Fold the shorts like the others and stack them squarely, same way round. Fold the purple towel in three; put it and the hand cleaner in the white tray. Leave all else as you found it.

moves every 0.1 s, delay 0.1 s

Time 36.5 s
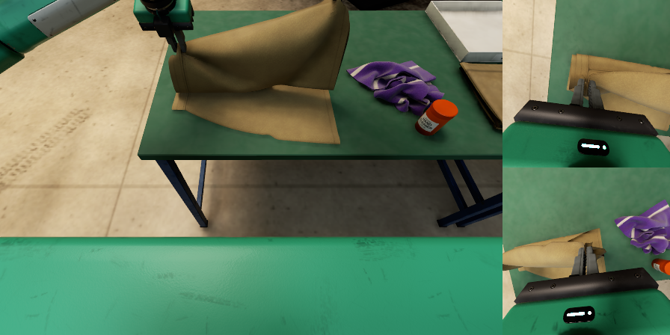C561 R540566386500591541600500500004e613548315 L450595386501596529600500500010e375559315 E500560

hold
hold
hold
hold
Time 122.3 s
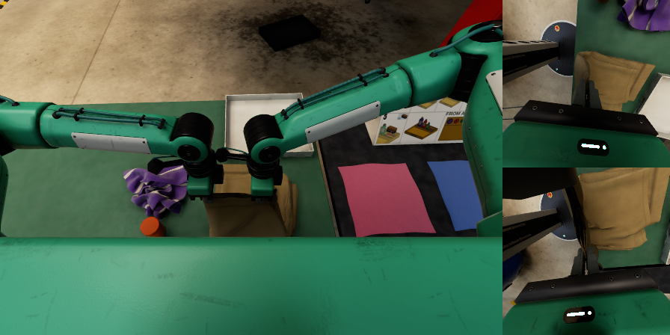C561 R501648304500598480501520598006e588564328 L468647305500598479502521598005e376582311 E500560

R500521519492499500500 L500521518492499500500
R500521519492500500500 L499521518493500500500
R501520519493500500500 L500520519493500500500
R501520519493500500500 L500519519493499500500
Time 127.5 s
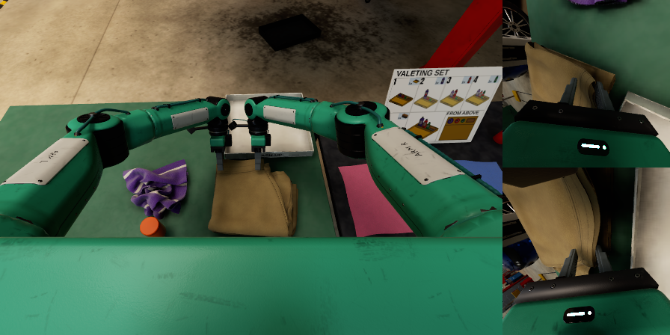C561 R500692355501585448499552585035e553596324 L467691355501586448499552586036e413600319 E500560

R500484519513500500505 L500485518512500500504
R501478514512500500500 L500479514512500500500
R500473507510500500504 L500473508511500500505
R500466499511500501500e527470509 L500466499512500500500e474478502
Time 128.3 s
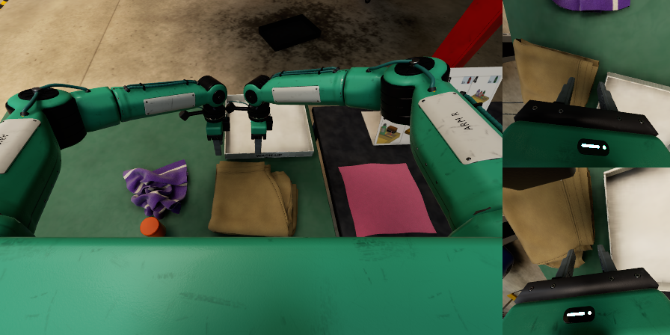C561 R500674362501597476499524597044e570578330 L467673361500597476499524597045e398588321 E500560

hold
L500499499
hold
hold
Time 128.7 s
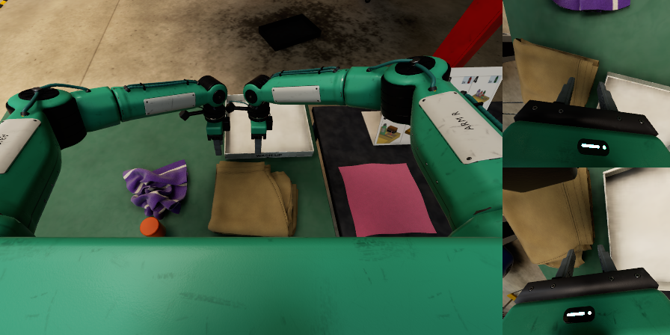C561 R500674361501597475499525597044e570578329 L467673361500597475499525597045e398588320 E500560

R500498498 L500498498
hold
hold
hold
L500499499 B500502500
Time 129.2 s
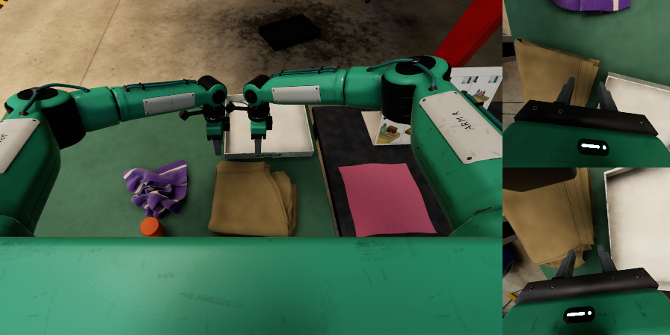C561 R500674361501597475499525597044e570578329 L467673361500597475499525597045e398588320 E500560

B499508500
B499517500
B498525500
B497532500
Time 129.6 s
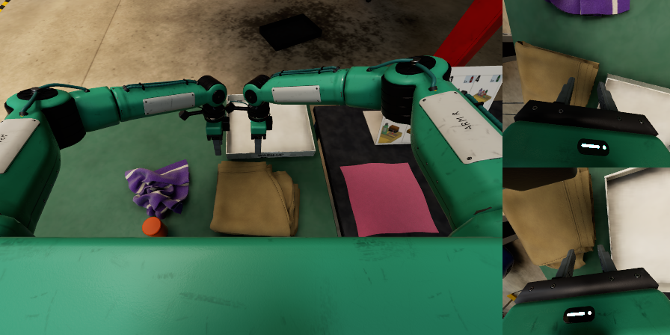C561 R499674361500597475499525597044e567578329 L466673361500597475499525597045e394588320 E500560

B497539501
B497545501
B496551500
B495556500
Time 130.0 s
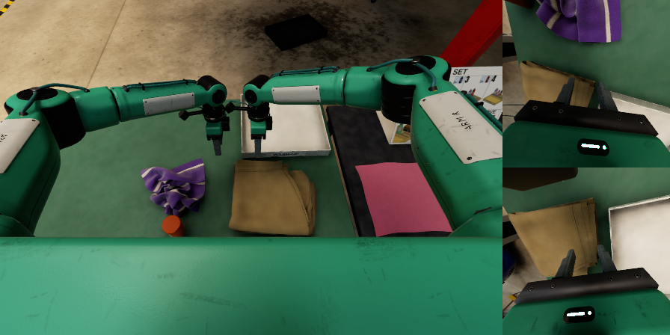C561 R500674361500597475499525597044e566578329 L467673361500597475499525597045e394588320 E500560

B495561501
R499499498 B495565501
B495568501
B494571501
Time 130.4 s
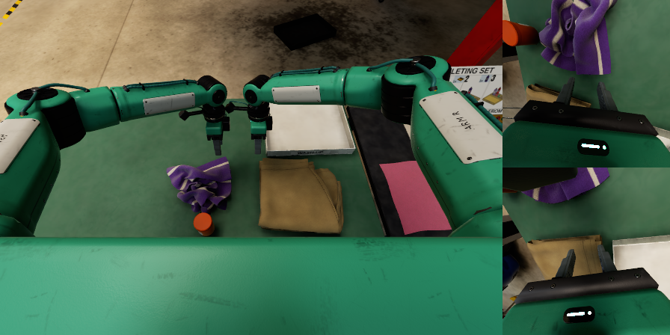C561 R500674361501597475499525597044e566578329 L467673361500597475499525597045e393588320 E500560

B494571501
B494571500
B494571500
B494570501
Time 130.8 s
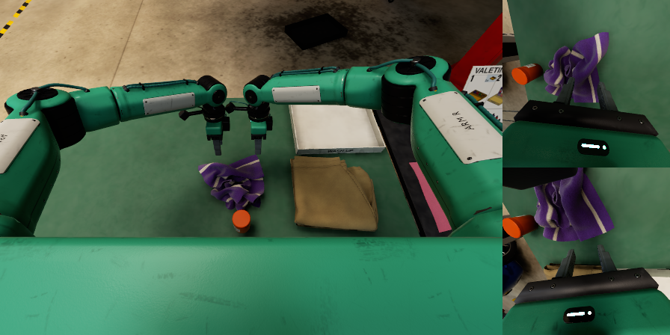C561 R500674361501597475499525597044e566578329 L467673361500597475499525597045e394588320 E500560

B495567501
B495564501
B495560501
B496555500
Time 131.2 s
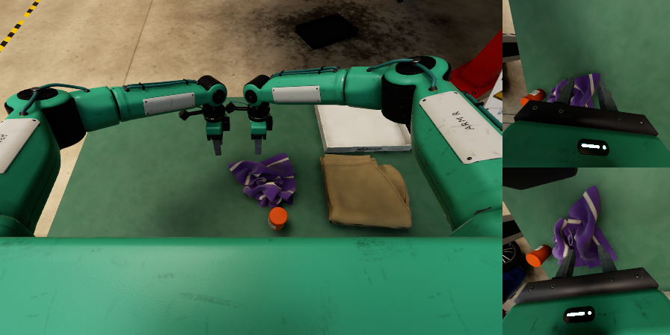C561 R500674361501597475499525597044e567578329 L467673361500597475499525597045e395588320 E500560

B496550500
B496544501
B497537501
B498530500
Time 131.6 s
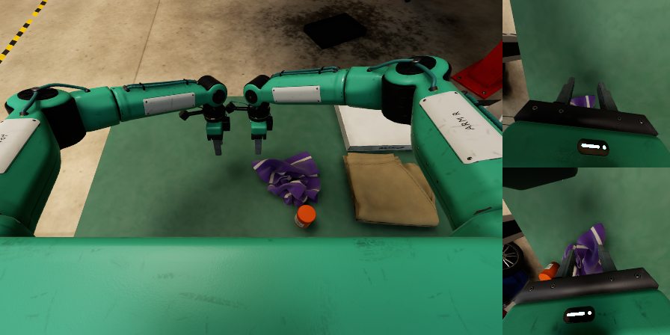C561 R501674361501597475499525597044e569578329 L468673361500597475499525597045e397588320 E500560

B498523500
B499514500
B500506500
hold
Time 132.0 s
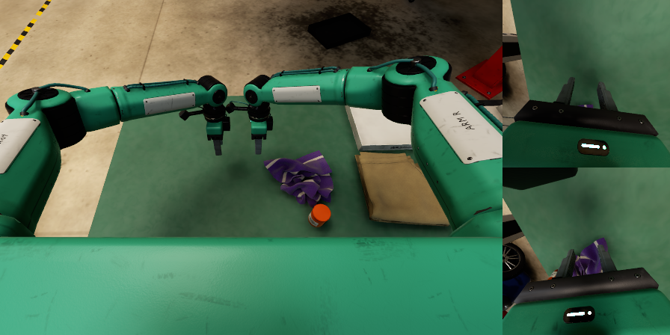C561 R501674361501597475499525597044e571578329 L468673361500597475499525597045e399588320 E500560

hold
hold
hold
R517499502502497500500 L508500499502501500500
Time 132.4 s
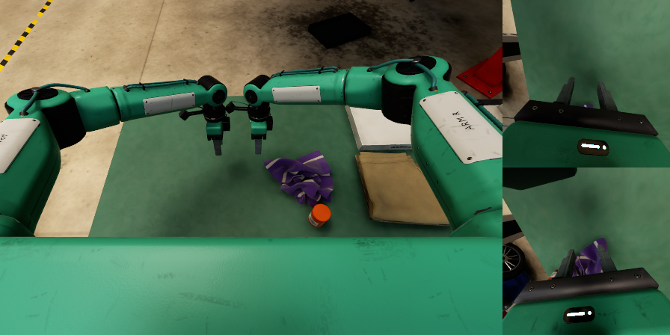C561 R500674361501597475499525597044e569578329 L467673361500597475499525597045e397588320 E500560

R535500505504494501500 L518501500504501500497
R545501507505493502500 L525502500504502500500
R545501507504492502497e530494494 L525502500504502500500
R543501507504492501500e527493494 L522502500504502500500
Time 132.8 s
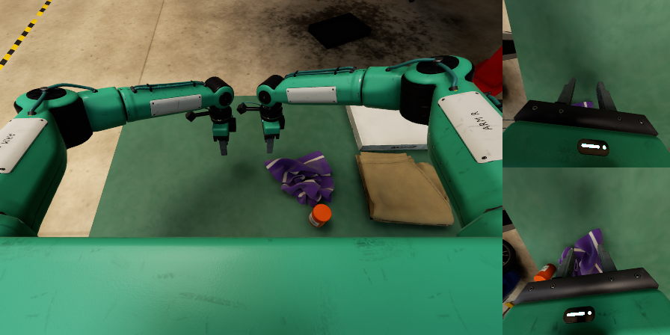C561 R514675364501598481490519598043e583576327 L475674362500598480501520598042e403589322 E500560

R541500507505493501500e529495492 L520502500504502499500
R541501506505493501500e528497491 L520502500504501499500
R542501506504493501500 L522501500504501500497
R541501506504492501500 L522502500505502500497
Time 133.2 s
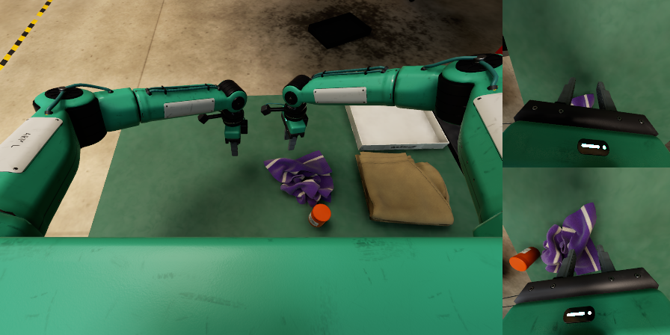C561 R533676367501599487479512597041e597573323 L484675362500599485503515599042e410590323 E500560

R541502507504493501497 L522503500505502499500
R536509506504494501500 L524508500504502499500
R530516505504495500497e511505493 L527514500504502500500
R527520504504495500500 L528517500505502500500e530508501
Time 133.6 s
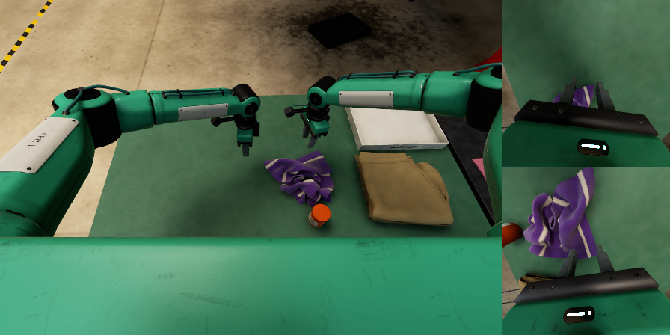C561 R549679371500600493469507595037e606574318 L494678363500600491506509599039e418593324 E500560

R527519506504495500500 L527516501505502500497
R527520504504495499500 L528515501505502500500
R525518503504496499500 L526515499505502500500
R516510502502497500500 L515509499
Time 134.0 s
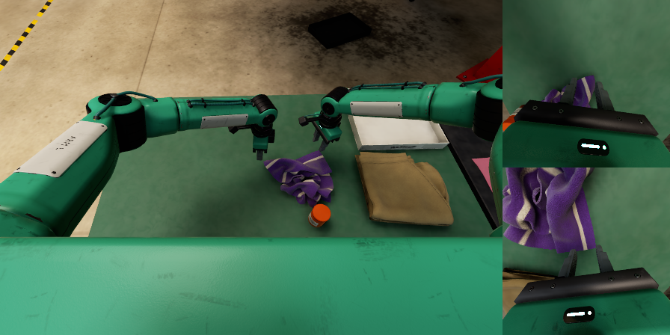C561 R561688373500600499462501592038e609578315 L507686363500600498509502600036e431596323 E500560

R505503501501499500500 L504502499
R498499499
hold
hold
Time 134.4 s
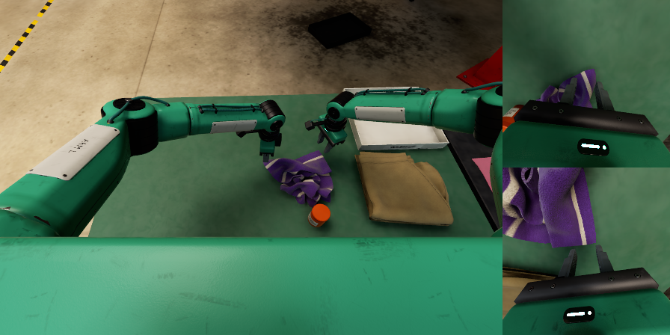C561 R563690374500600500460500592038e610579314 L509688363500600500510500600036e432597323 E500560

hold
R499499500
L499500499
hold
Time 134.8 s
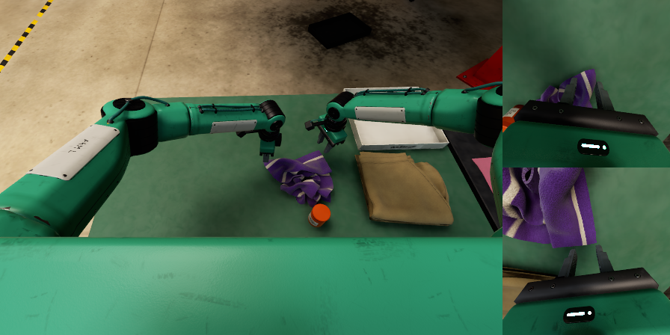C561 R563690374500600500460500592038e609579314 L509687363500600500510500600036e432597323 E500560

L498499499
hold
hold
R500504500500500500497 L501505501500493500500
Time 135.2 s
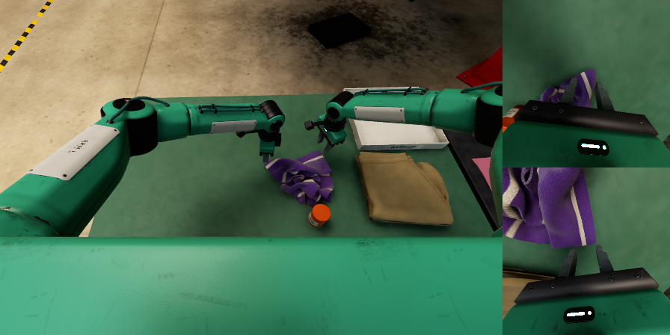C561 R563690374500600500460500592038e609579314 L509688363500600500510500600036e432597323 E500560

R500509500500500500495 L502511502500486500497
R500512500 L502514502500483500500
R501512501 L502513502501483499500
R501512501 L502513502501483500500
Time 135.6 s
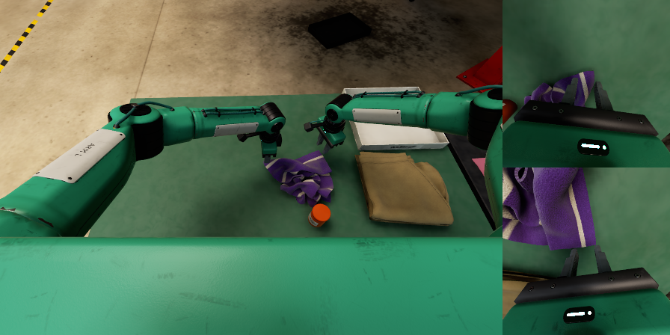C561 R563695374500600500460500592033e607583314 L510693365500600500490500599033e435601321 E500560

R500511501 L501514502500484500497e515507495
R500511501 L502513502500484500500
R500512501500500500497 L501514503500484500500
R500516500 L501518501500490500500
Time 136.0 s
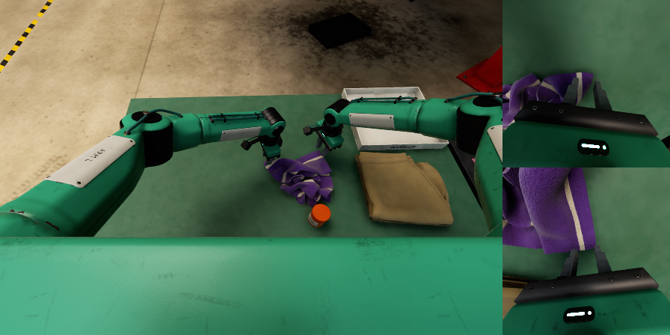C561 R564700375500600500460500592033e604587315 L511699366500600500466500594030e441605319 E500560

R499518499 L500520501
R499513499 L500515499
R500508499e492506502 L499508499
R499504499 L498504499
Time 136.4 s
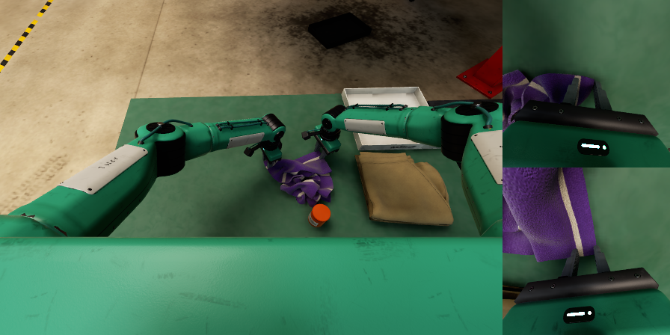C561 R564707375500600499461500592030e601591315 L512706367500600500460500592030e445608316 E500560

R499503499 L498504499
R499504499 L499505499
hold
hold
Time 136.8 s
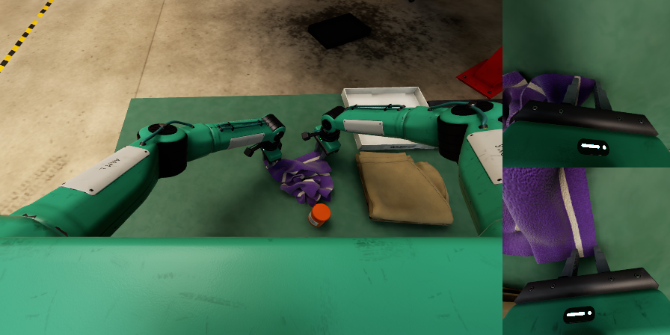C561 R564707376500600500460500592030e601591316 L512706368500600500461500592030e447608317 E500560

R500503498501500500495 L499504498501500500495
R500502497501500500490 L499503497501500500490
R500502496 L499503496
R500502496500500500495 L499503496500500500494
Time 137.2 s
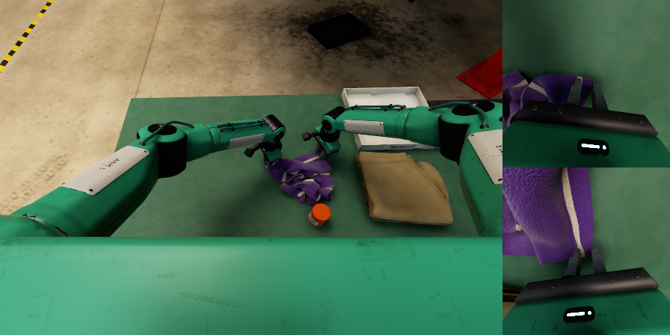C561 R564707376500600500461500592020e601591315 L512706367500600500460500592020e446608317 E500560

L500503496
R500502496500500500492 L499503496500500500493
R501502495500500500492 L500503495500500500493
R501502495500500500495 L499503496
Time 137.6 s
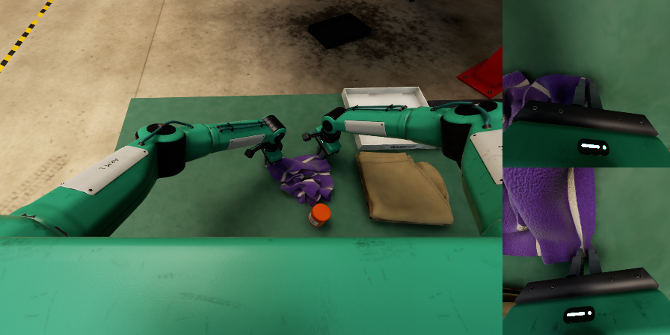C561 R565707375500600500461500592010e602590315 L512706366500600500460500592006e445608317 E500560

R501502496500500499495 L499503496
R501502497500500499495
hold
R500501497 L499502497
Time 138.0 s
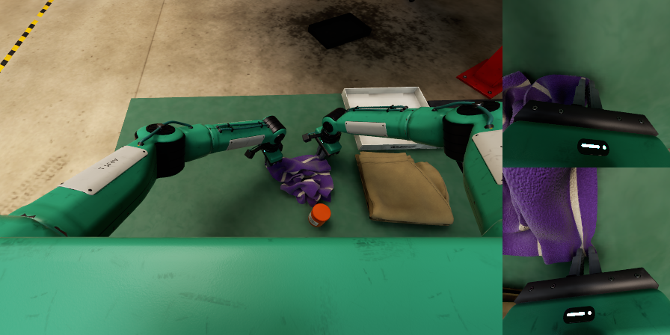C561 R565707374500600501461499592010e603590315 L513706366500600501460500592006e445608316 E500560

R500495497 L499496497
R500488498 L499489497
R500482499 L499483498
R499480499 L498480499e495489507
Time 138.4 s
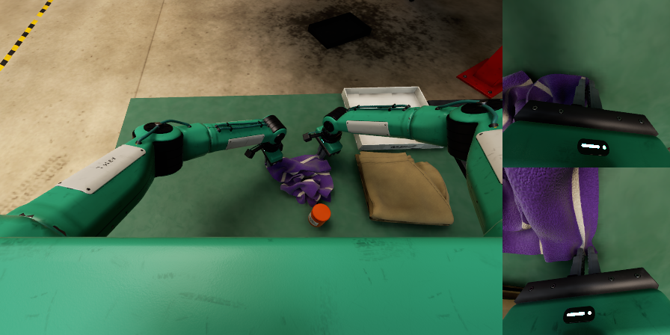C561 R565704374500600500461500592008e605587314 L512704365500600500460500592006e442607317 E500560

R499480498 L499480499
R499483498 L499483499
R499489499 L499489499
hold
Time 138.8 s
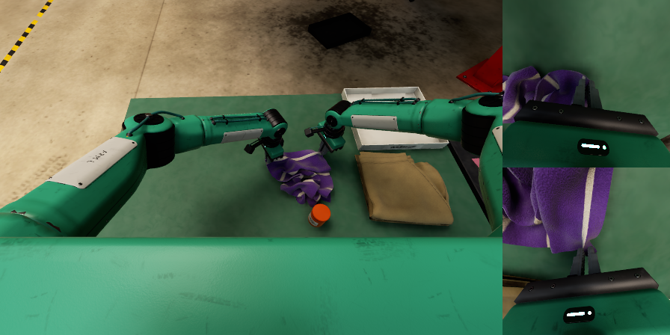C561 R565697374500600501461500592008e608583314 L512697365500600500460500592006e439603320 E500560

hold
hold
hold
R496484498500503500500e501491502 L494484500500503500500
R492468498500506500500e505481503 L489468502500506500500
